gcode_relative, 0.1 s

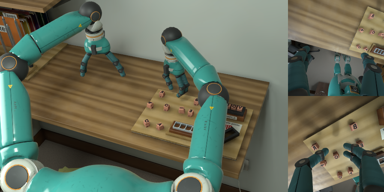R 651 -106 966, 0 -3 -100, -62 -78 2, 37, tips 0 -28 145, 12 27 147, -12 27 147. L 556 142 1106, 0 0 -100, 0 -100 0, 126, tips 0 75 145, 12 -74 147, -12 -74 147. Camera -449 -288 1867, 74 21 -64, 20 -98 -9

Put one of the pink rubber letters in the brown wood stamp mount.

T1 G91 G1 X-6.5 Y-3.0 Z2.0 A-0.1 B-0.1 C-10.2 S37.3
